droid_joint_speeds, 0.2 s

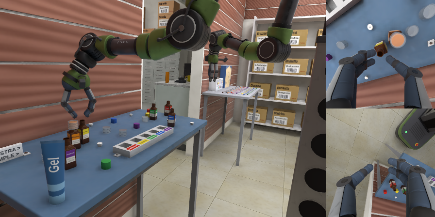R joints 17 4 106 -16 -77 -153, 501 -375 998, -5 5 -100, -70 71 7, 33, tips 0 -25 146, 12 24 146, -12 24 146. L joints 17 16 73 -30 -70 -119, 560 410 899, -2 -8 -100, 31 95 -8, 23, tips 0 21 145, 12 -19 146, -12 -19 146. Torso joints 781. Base. Camera -155 765 1091, 66 -72 -22, -73 -68 4

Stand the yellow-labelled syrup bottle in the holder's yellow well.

[0.00, 0.00, 0.00, 0.00, -0.01, 0.00, 0.74, 0.000, 0.000, 0.000, 0.000, 0.000, 0.000, 0.000, 0.000, 0.000, -0.01, 0.02, -0.12, -0.02, 0.08, 0.06, 0.82, 0.000, 0.000, 0.000, 0.000, 0.000, 0.000, 0.000, 0.000, 0.000, 0.000, 0.000, 0.000, 0.00]
